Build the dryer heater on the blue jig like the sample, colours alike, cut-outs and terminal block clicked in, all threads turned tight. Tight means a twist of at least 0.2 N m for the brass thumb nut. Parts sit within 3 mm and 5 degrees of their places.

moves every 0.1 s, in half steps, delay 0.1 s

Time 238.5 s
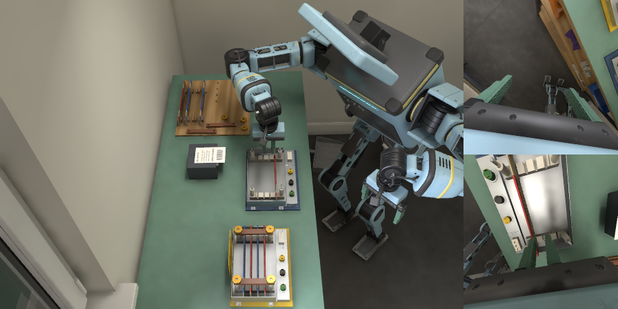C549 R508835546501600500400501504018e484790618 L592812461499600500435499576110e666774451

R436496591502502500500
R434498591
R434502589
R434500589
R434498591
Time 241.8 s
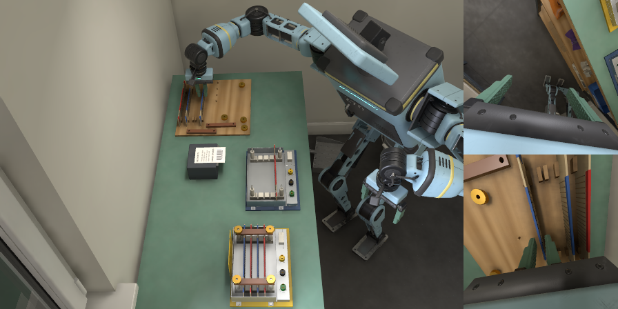C549 R443849639500600500400500505018e505789683 L591812461499600500435499576110e666774451

hold
hold
hold
R500480500
R500460500
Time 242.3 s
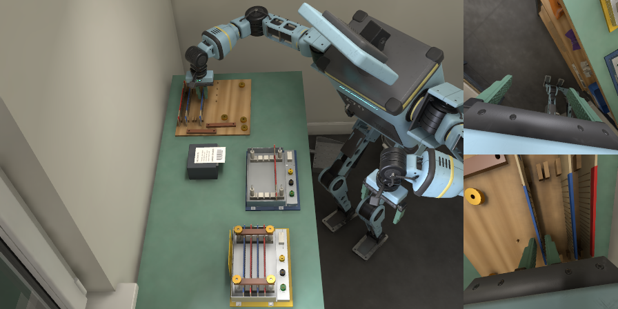C549 R443851639500600500400500505018e505789683 L591812461499600500435499576110e666774451

R500442506502500501500
R500434516
R502444532
R501462543
R500478539
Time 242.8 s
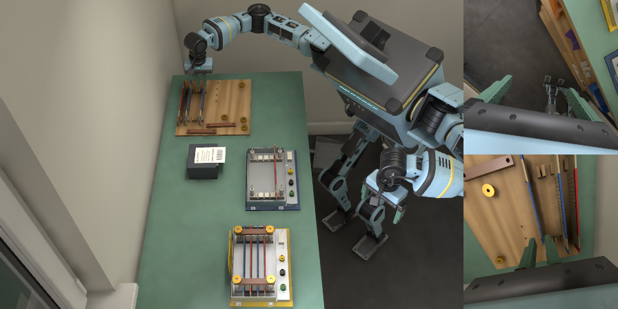C549 R443836644500600501400500505018e507787685 L591812461499600500435499576110e666774451

R500488525
R501494512
R501496506
hold
hold
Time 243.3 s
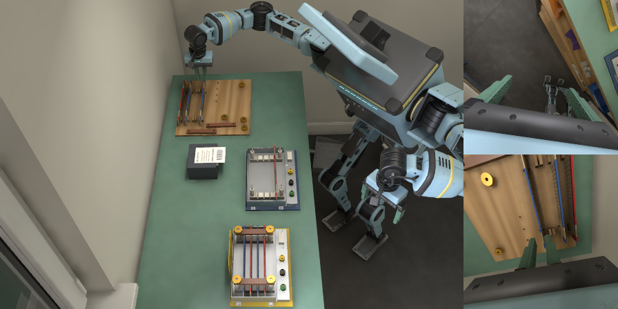C549 R443833649500600501400500505018e509786688 L591812461499600500435499576110e666774451

hold
R498504486
R498510469
R497520457
R497526457
R498534468498498500500
